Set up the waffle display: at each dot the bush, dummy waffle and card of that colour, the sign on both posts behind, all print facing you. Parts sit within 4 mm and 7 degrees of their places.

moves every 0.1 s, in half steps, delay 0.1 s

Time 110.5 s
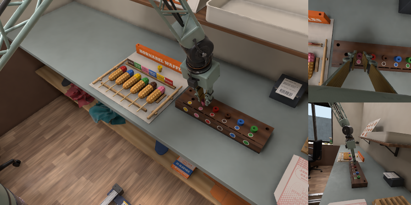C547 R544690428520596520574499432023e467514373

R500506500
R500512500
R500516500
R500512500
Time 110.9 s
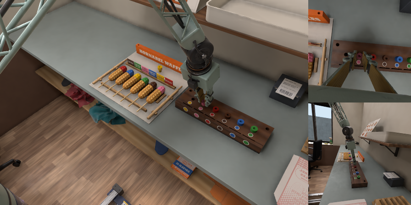C547 R544692428520596520574499432023e468516374

R500508500
R500506500500498500500
R500504500500484500500
R500504500502470501500
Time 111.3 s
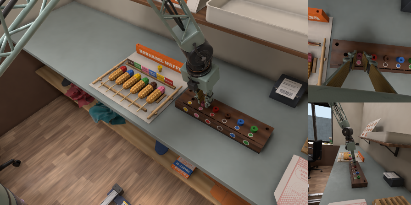C547 R544693428519596520577498436023e469517374

R501504498501462503500
R501504498501460503500
R501504498498460499500
R501504498499464497500
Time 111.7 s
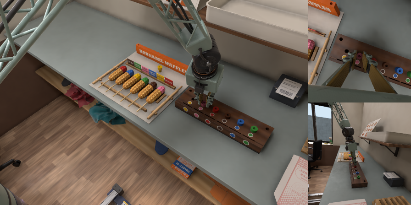C547 R544693428511596526592500460023e472518370

R500504500499478497500
hold
R499500502
R500496500
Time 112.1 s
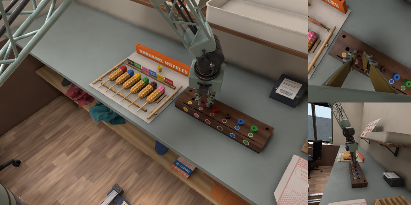C547 R544693428509596526595499469023e473519369

hold
hold
R500496500500498500513
hold
hold
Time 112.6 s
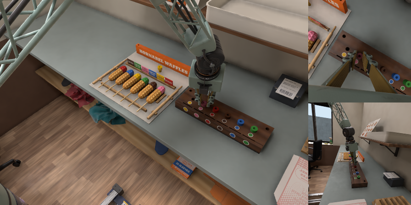C547 R544692428509596526595499470036e473519369

hold
hold
hold
R500480500500500500504
R498460504
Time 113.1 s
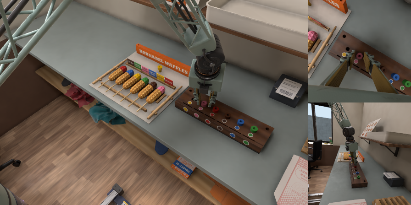C547 R544691428509596526595499470036e472518369

R489448515
R476456533497500501500
R461468557
R448484575497502503500
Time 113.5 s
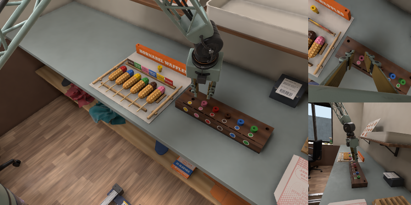C547 R539681435509596526595499470040e466512372

R444496584497500503500
R441498585496500500500
R442500584497500501500
R439500585497500501500
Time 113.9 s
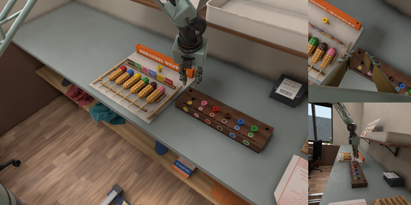C547 R527681453508597522595499469040e457512384

R442500584497500503500
R442500584
R442502584499500502500
R442500584499500502500
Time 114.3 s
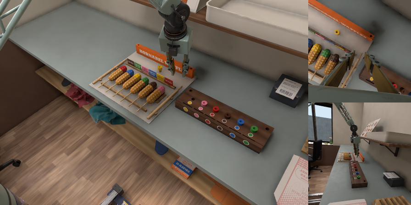C547 R515681471507598519595499469040e449515396

R439498585499500502500
R442500584499498502500
R443504582499498502500
R447508577499500502500
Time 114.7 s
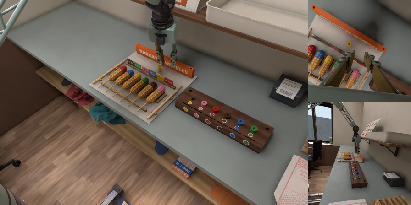C547 R502681489506598517595500470040e441519407

R458520564499500502500
R469528545
R483534523
R493526510
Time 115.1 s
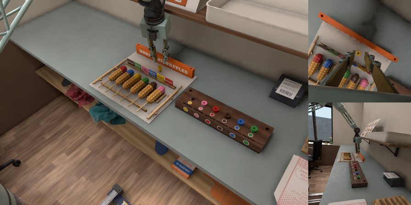C547 R495686500505599515595500469040e438525415

R499514502
R501506498
hold
hold
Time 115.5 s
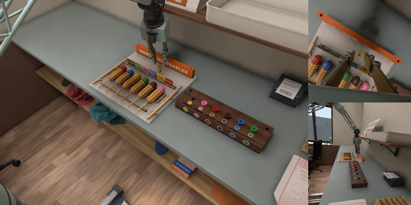C547 R495688500505598517595500470040e438526415

R500516500
R500528500
R502536501
R500530500
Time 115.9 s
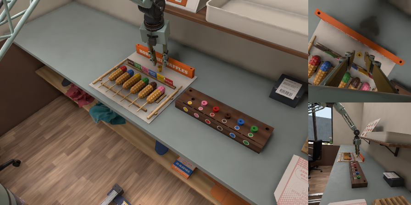C547 R495693500505599516595500470040e440529416

R500524500
R500518500
R500508500
R500502500
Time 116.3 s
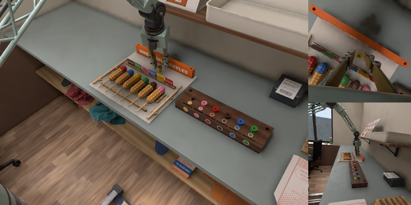C547 R495697500505598517595500470040e441532418

R500500500
R500500500500500500460
hold
hold
hold
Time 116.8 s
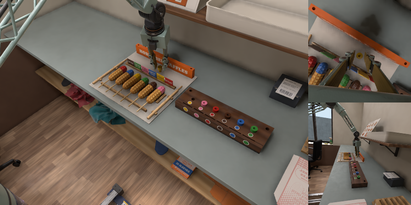C547 R495697500505598517595500470030e441532418

hold
hold
hold
hold
R500484500
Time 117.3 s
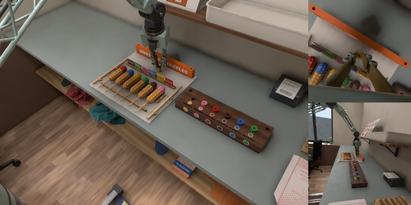C547 R495697500505598517595500470023e441532418

R501466498
R503448493500502500500
R513446482497504501500
R527454455497508501500
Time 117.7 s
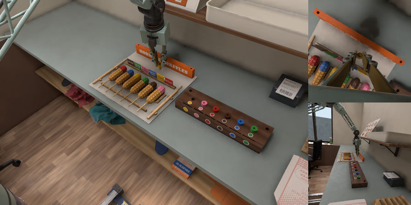C547 R496691499506598517595500469023e439527415

R543470430499514502500
R552484416502518501500
R555488413499518502500
R556490411497518501500
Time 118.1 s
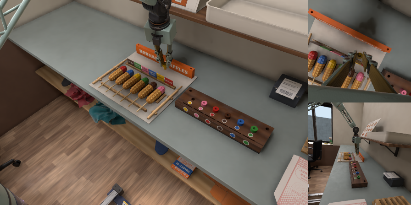C547 R505683484507598517591501459023e444518403

R556490411496518500500
R553492412496518498500
R553490412496518498500
R555490413498518499500
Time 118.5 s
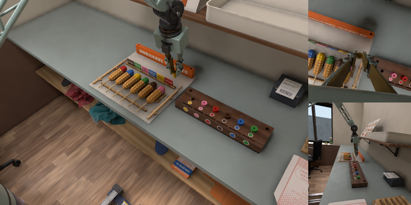C547 R516681464509598516585501447023e450513392

R553492412497518501500
R552496414497516501500
R550498419496516498500
R541514435496512498500
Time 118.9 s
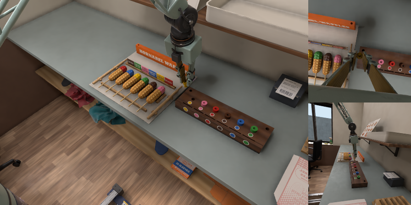C547 R526680448510598515578502438023e455510384

R529530456498508499500
R516536479
R503528493498502499500
R498516499
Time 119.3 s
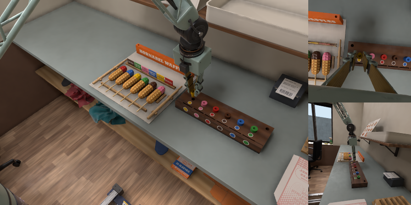C547 R533685437510598514574502433023e461513380

hold
hold
hold
R502504501
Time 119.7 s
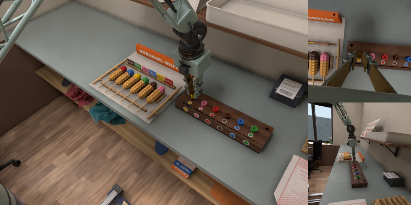C547 R533687437511599513574500432023e461514381

R502506501501500498500
R500508500
R499508502
R500508500
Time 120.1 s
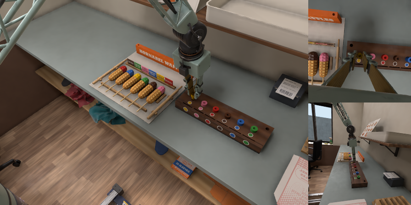C547 R533688437512598513574500432023e462515381

R500508500
R500504500
hold
hold
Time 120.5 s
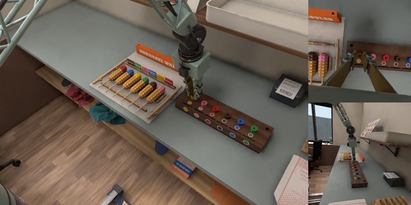C547 R533689437512598513574500432023e462515381

hold
R500508500
R500514500
R500516500
R500512500
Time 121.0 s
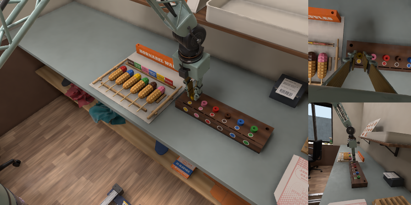C547 R533691437512598513574500432023e463517382

R500508500
R500506500500498500500
R500504500500484500500
R500506500500470500500
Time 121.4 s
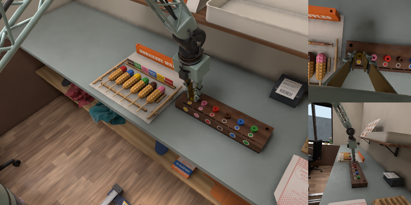C547 R533693437512598513575500434023e464518382

R500504500499462502500
R501502498500462500500
R501502498500462500500
R501502498500464500500
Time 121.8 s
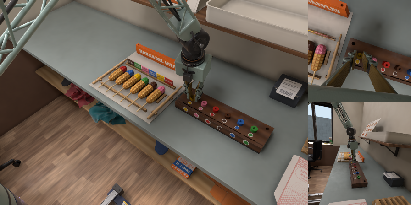C547 R533693437507598516590500457023e466519380

R500502500500476500500
R500500500
R500498500
R500494500
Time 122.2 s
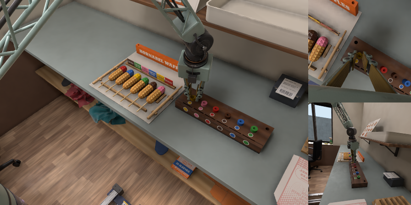C547 R533693437505598517595501470023e467519380

hold
hold
R500494500500500500513
hold
hold
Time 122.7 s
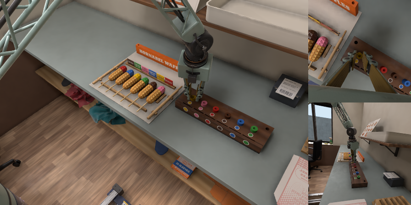C547 R533692437505598517595501470036e466519380

R500500500
hold
hold
R500480500500500500480
R497458503498498499500
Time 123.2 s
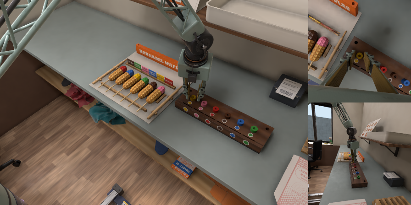C547 R533692437505598517595501470036e466518379

R484442515498494499500
R468444532497486501500
R448454551496476500500
R436468563494470499500
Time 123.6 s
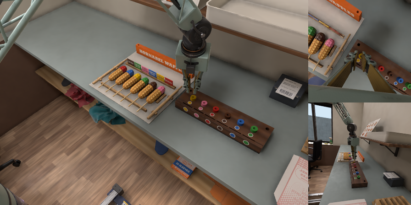C547 R528680442504599516597500477016e458511381

R431482570494466499500
R431490570494464499500
R431496570496464498500
R429502569496464500500
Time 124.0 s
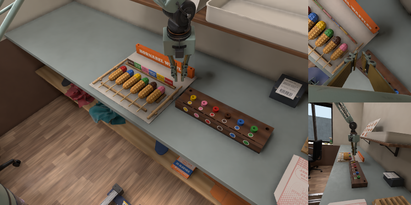C547 R514676457502599512600498503016e449510391

R430504567496464500500
R429506569496466500500
R429508569496466500500
R429508569496464500500
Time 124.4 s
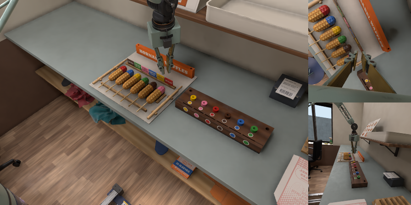C547 R499677472500600508596497529016e441513402

R431510570496464498500
R432508568496466498500
R431506570496466498500
R430506567496466500500
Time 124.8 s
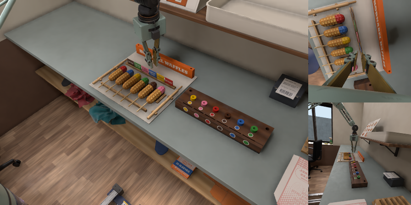C547 R484679487500600504585498553016e431517413

R429508569497466501500
R433510566497468501500
R445520554498476499500
R459530541500484500500
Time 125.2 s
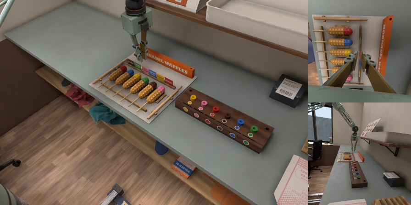C547 R469681502500600500569500572016e423523423

R478532525502492501500
R491528509502496501500
R497518501
hold
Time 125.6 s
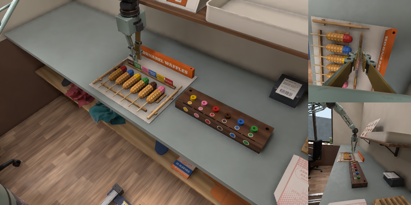C547 R465688506500600499565501576016e422528427

hold
hold
R501514498
R501528498
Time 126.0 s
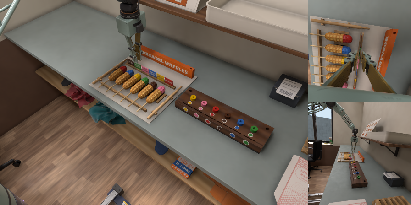C547 R465688506500600500565500576016e422528427

R501536498
R500532500
R500524500
R500518500
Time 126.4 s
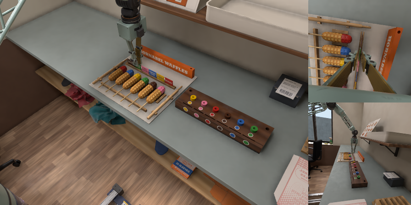C547 R465695506500600500565500576016e423532429

R500508500
R500504500
hold
R500500500500500500484
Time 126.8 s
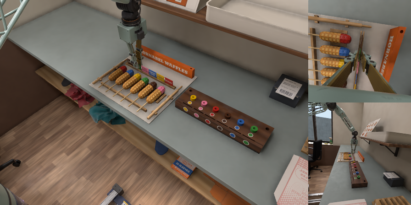C547 R465697506500600500565500576016e424533429

hold
hold
hold
hold
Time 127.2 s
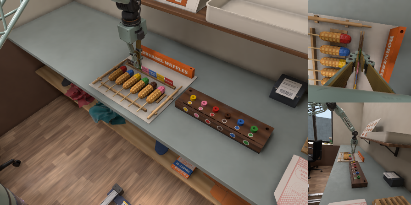C547 R465696506500600500565500576002e424533429

hold
hold
hold
R500480500
R500458500
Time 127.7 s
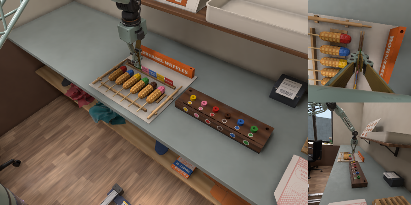C547 R465695506500600500565500576002e423532428

R498434499
R501428498500500500500
R514438489
R530458472
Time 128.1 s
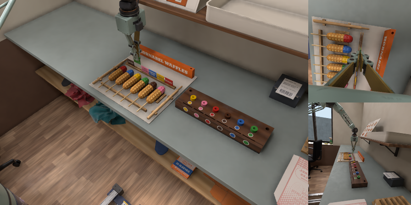C547 R465682505501600501565499576002e421525425

R552484449
R570498429
R578504421
R579502419
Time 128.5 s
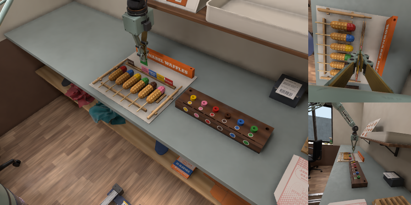C547 R479679491500600501565500576002e430518415

R579500419
R579502419
R576504420
R576502420
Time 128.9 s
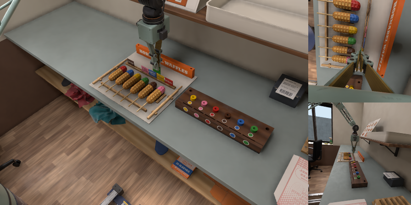C547 R496680474499600501565500576002e440516405

R576500420
R579500419
R578500421
R578500421
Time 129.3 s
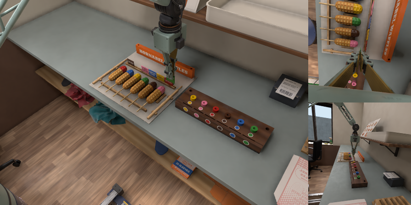C547 R512680456499600501565500576002e451515395

R578498421
R579500419
R578500421
R578500421
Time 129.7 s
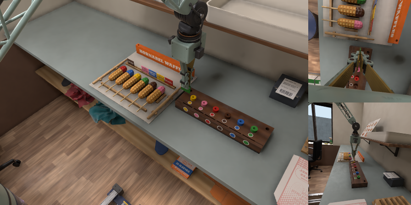C547 R527680441499600501565500576002e458515387

R578500421
R577500418
R576500420
R578502421
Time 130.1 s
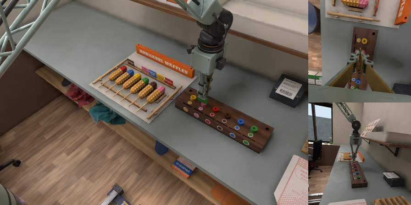C547 R545679421499600501565500576002e470518373

R578506421
R578504421
R576506420
R576508420
